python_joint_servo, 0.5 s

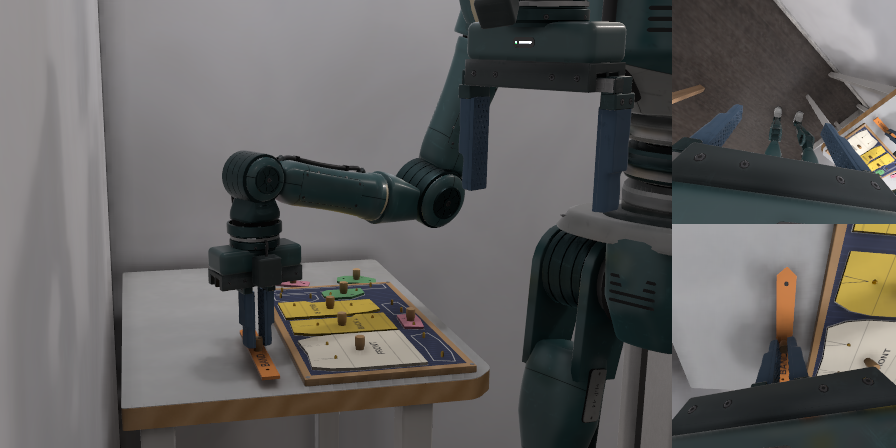R joints 10 13 5 93 13 -104 98, 417 -323 33, 0 1 -100, -98 21 0, 11. L joints 109 33 -113 87 -73 79 -131, 517 169 307, 0 0 -100, 0 -100 0, 110. Torso joints 509. Base. Camera 1091 579 423, -65 -73 -21, -74 67 0
right.servo_j([0.175, 0.226, 0.082, 1.615, 0.225, -1.809, 1.717])
right.gripper.move(0.011)
left.servo_j([1.907, 0.568, -1.972, 1.510, -1.272, 1.381, -2.284])
left.gripper.move(0.110)
torso.move(0.509)
base.move(0.000, 0.000, 0.000)

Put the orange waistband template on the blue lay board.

right.servo_j([-0.048, 0.405, 0.159, 1.897, 0.433, -1.885, 1.366])
right.gripper.move(0.000)
left.servo_j([1.908, 0.568, -1.972, 1.511, -1.271, 1.381, -2.283])
